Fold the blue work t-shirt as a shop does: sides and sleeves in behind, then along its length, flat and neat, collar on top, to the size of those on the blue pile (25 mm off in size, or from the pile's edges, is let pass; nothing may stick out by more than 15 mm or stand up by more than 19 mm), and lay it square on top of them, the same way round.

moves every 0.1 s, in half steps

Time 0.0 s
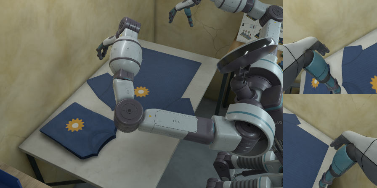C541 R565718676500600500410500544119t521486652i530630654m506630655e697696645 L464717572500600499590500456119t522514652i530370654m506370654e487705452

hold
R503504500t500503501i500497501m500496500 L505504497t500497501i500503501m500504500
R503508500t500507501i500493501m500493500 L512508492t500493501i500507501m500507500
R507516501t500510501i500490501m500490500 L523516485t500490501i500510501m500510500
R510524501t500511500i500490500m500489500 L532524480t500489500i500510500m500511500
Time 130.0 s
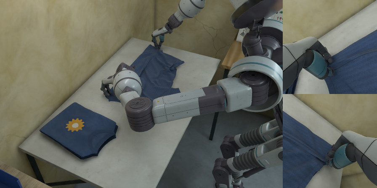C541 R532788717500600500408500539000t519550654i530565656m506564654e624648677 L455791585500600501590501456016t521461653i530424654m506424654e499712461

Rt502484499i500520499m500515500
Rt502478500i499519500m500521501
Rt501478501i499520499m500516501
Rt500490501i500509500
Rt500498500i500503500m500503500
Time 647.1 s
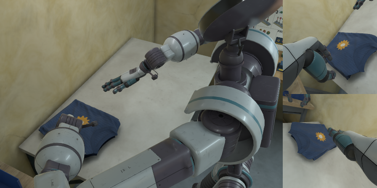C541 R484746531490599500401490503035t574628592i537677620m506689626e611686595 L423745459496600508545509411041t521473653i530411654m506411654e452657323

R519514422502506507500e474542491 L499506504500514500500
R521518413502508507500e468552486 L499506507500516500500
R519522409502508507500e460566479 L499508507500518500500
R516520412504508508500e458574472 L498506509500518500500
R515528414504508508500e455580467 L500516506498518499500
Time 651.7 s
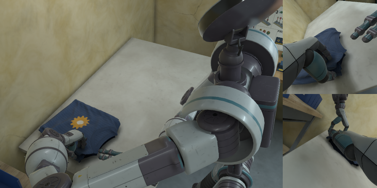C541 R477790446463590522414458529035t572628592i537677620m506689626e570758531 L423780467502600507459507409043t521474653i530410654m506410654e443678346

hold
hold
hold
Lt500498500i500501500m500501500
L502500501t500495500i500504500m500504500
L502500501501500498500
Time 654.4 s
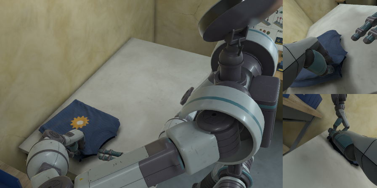C541 R477790446463590522414458529035t572628592i537677620m506689626e570758531 L425780469505599511459512409003t521455654i530434656m505428655e444681346

Lt502480493i499515494m501507497
Lt502479492i499516494m501507497
hold
hold
hold
Lt503479493
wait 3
L500500500
L500494500
L500488500499500502500
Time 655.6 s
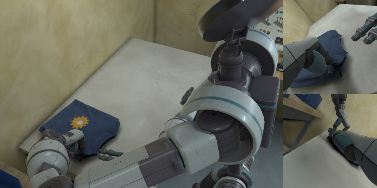C541 R477790446463590522414458529035t572628592i537677620m506689626e570758531 L425780469505599511459512409001t521454654i531434656m506431654e444681346

L500482500496500502500
L500476503
L500472506496500502500
L502472507496500502500
L502472507496500502500e492472506
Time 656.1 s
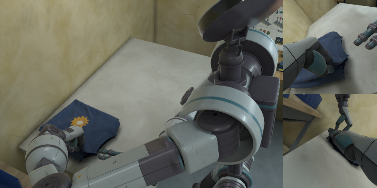C541 R477790446463590522414458529035t572628592i537677620m506689626e570758531 L425774469503600508459508409000t521454654i531434656m506432654e443676346

L502472507496500502500
L501472508496500502500
L502472510494500500500
L501472511494500500500
L501472511495500503500
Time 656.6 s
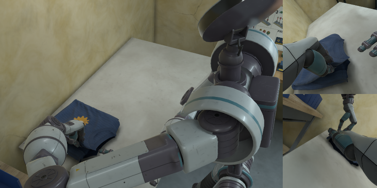C541 R477790446463590522414458529035t572628592i537677620m506689626e570758531 L425767471502600504459504409000t521454654i531434656m506432654e441670348

L501476511495500503500
L500476513496500502500e493474515
L501480511496500502500
L501484511
L502492507497500500500
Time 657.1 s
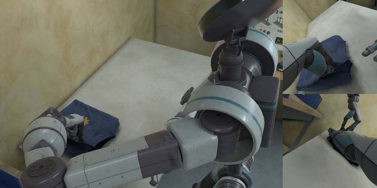C541 R477790446463590522414458529035t572628592i537677620m506689626e570758531 L425762474499600500459500409000t521454654i531434656m506432654e440665351

L500496503
hold
hold
hold
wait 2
R493500496
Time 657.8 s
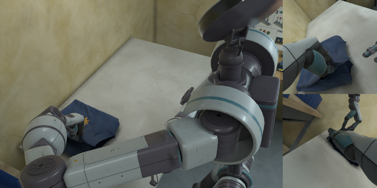C541 R477790446463590522414458529035t572628592i537677620m506689626e570758531 L425761474500600500459500409000t521454654i531434656m506432654e439664352

R485502490
R474504484498500499500 L500498500
R467506480498500496500
R458506478 L500498503
R454508477498498496500e464500475 L500498503
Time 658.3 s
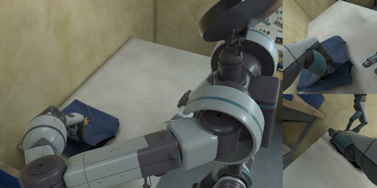C541 R469791442465591521413460529035t572628592i537677620m506689626e565759526 L425761475500600500459500409000t521454654i531434656m506432654e439664352

R453510479497498497500e464496478 L502496504
R452512483495500496500e467496480 L500496503
R454514490e473496482 L502494504
R454514495497498497500 L500496503
R456514502497498497500 L502494504
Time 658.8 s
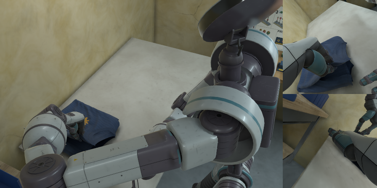C541 R457795439468593519412463529035t572628592i537677620m506689626e557758521 L425760475500600500459500409000t521454654i531434656m506432654e439664352

R457514508497498497500 L500494506
R458520512497500497500 L502496504
R456520515497500497500e482492503 L500494506
R455522517496500499500e481490505 L500492506
R455522520496500499500e482490506 L500492506
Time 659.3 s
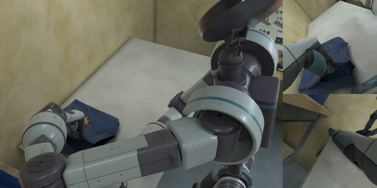C541 R446800442470594517411466530035t572628592i537677620m506689626e553756521 L425758477500600500459500409000t521454654i531434656m506432654e439663353

R459524521e487492503 L500494506
R462520523498500499500e488492505 L502494507
R468516525 L500494506
R475514526
R484510523 L500498503
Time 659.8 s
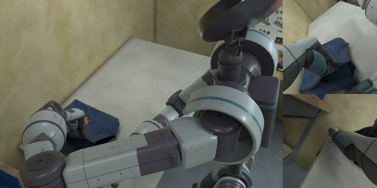C541 R438804448471594516411468531035t572628592i537677620m506689626e550755522 L425757478500600500459500409000t521454654i531434656m506432653e438662354

R489506517 L500498503
hold
R499502504
hold
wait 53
R502500501
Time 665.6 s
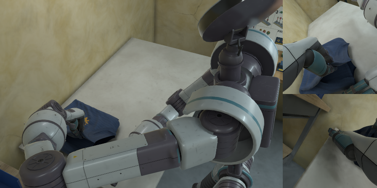C541 R437805450471594516411467531035t572628592i537677620m506689626e550754523 L425757478500600500459500409000t521454654i531434656m506432653e438662354

R502500504
R505502507
R508502509
R508502509
R507500511
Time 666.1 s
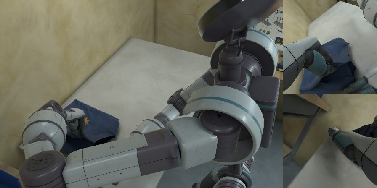C541 R439805451471594516411467531035t572628592i537677620m506689626e552754525 L425757478500600500459500409000t521454654i531434656m506432653e438662354

R507500511
R505500512e504494514
R505498512e501494514
R504494511500500503500
R506496508m500500499
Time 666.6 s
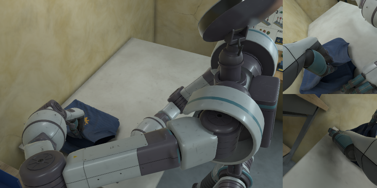C541 R440805454471594516411467530035t572628592i537677620m507689626e553753528 L425757478500600500459500409000t521454654i531434656m506432653e438662354

R505492507
R504490508502500501500
R504492508503500503500
R504492508503500503500
R504492508502500504500
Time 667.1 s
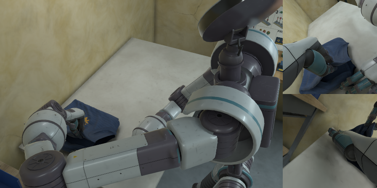C541 R441803456468593517411465530035t572628592i537677620m507689625e554753530 L425757478500600500459500409000t521454654i531434656m506432653e438662354

R504492508503500503500
R505496509503500503500
R505496509503500503500
R505500512503500503500
R504500511503500503500
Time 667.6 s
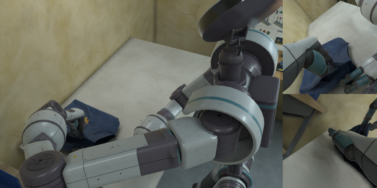C541 R442801459466592519412462529035t572628592i537677620m507689625e556753532 L425757478500600500459500409000t521454654i531434656m506432653e438662354

R505500512503500503500
R507500511503500503500
R507500511e504494511
R505498509e501494511
R504498511
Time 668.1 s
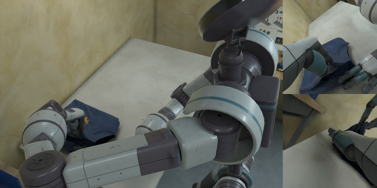C541 R443801462464591521413459528035t572628592i537677620m507690625e557752534 L425757478499600500459500409000t521454654i531434656m506432653e439662354

R507502511500500500500
R505500512
R505498512
R507500511
R507502511502500501500
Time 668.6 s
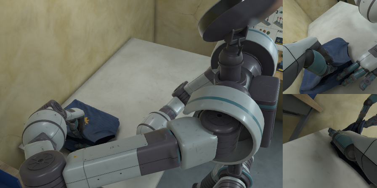C541 R445801464464591521413459528035t572628592i537677620m507690625e559752537 L425757478500600500459500409000t521454654i531434656m506432653e438662354

R505500509
R507500511
R507500511
R507500511499500502500
R507500511
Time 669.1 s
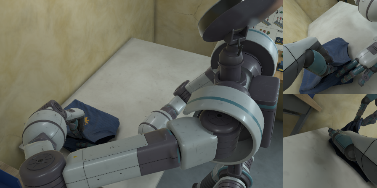C541 R446801467463591521413459527035t572628592i537677620m507690625e562752539 L425757478500600500459500409000t521454654i531434656m506432653e438662354

R507500511
R507500511e502494510
R507500511m499500501e502494510
R507500511e505496509
R508502509e508498506
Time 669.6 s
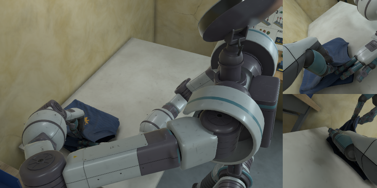C541 R448801469463590521413458527036t572628592i537677620m507690625e563750541 L425757478500600500459500409000t521454654i531434656m506432653e438662354

R506500508e505498507
hold
hold
Rm500499501
R500500500
hold
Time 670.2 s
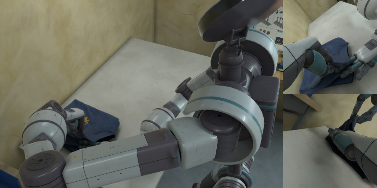C541 R449801470463590521413458527035t572628592i537677619m506690626e564750542 L425757478500600500459500409000t521454654i531434656m506432653e438662354

hold
hold
R500494500m499499501
R500486500
R503480497
R505480494
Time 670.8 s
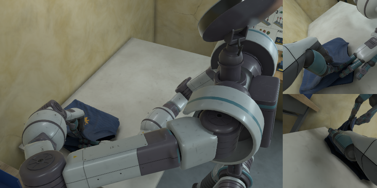C541 R449798470463591521413458528035t572628592i537677619m506689627e564750543 L425757478500600500459500409000t521454654i531434656m506432653e438662354

R517484483502500501500m501500499
R529488475m501501499e505508491
R540492468e509510489
R540494468e512510489
R540498468e514512486
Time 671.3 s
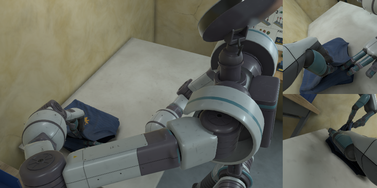C541 R457796464462590521414457527036t572628592i537677619m506690625e566752541 L425757478500600500459500409000t521454654i531434656m506432653e438662354

R540500471e514512486
R539500472e513512488
R539498472e513512488
R540500474e516512487
R541500477e517512489
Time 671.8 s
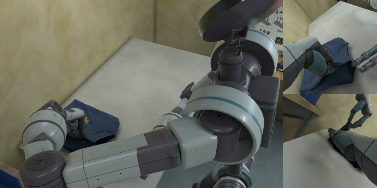C541 R467795457462590521414457527036t572628592i537677619m506690625e570755538 L425757478500600500459500409000t521454654i531434656m506432653e438662354

R541496479e518510491
R542498481e518510494
R543494484e519508495
R543494486e519506495
R539494488e518506497
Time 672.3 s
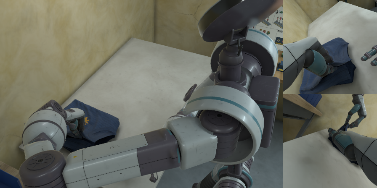C541 R477794452462590521414457527036t572628592i537677619m506690625e575757536 L425757478500600500459500409000t521454654i531434656m506432653e438662354

R535494490e515504497
R526496493e511504499
R517494496
R508500499
hold
